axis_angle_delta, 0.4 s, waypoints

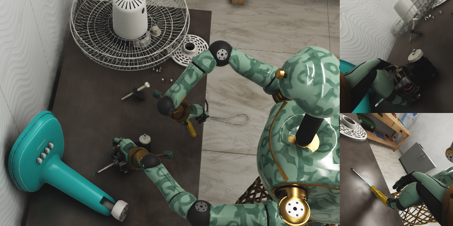R 340 -168 61, 1 -1 -100, -89 -46 0, 29, tips 13 21 103, 18 60 105, 3 64 105. L 530 -36 48, 15 -10 -98, -68 71 -18, 71, tips 4 1 103, 19 -84 106, 4 -81 105. Camera 373 714 1615, 2 -50 -86, -100 -9 3

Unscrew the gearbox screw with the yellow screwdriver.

right position: 0.0 0.0 -3.5; rotation: 0.02 0.11 -0.99 0.3; gripper: 3.7; thumb: -0.1 -0.6 0.1; index: 0.0 0.4 0.1; middle: 0.0 0.0 0.1
left position: 0.0 0.0 -0.6; rotation: -0.64 -0.42 -0.65 0.3; gripper: 5.6; thumb: 1.1 -4.8 -1.0; index: -0.2 3.1 0.2; middle: 0.0 1.7 -0.1
